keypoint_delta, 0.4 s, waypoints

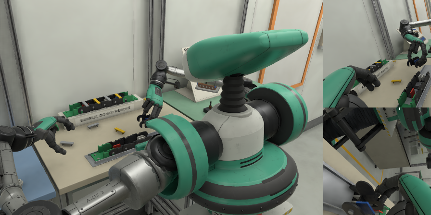R -42 586 1054, -51 85 -16, 30 0 -95, 48, tips 15 15 124, 23 78 125, 6 77 125, -10 42 56, -22 41 51. L -289 528 791, 44 80 41, -5 48 -88, 72, tips 15 -3 124, 24 -90 126, 6 -90 126, -10 -41 66, -21 -40 59. Base. Camera 1562, 2 45 89, 100 -4 0

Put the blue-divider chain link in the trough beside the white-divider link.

R506509496508501443530501486t502529493i499485498m500484496r500500501l501499501 L500499500500499504500503496t500499500i500500500m500500500r500500499l500500500
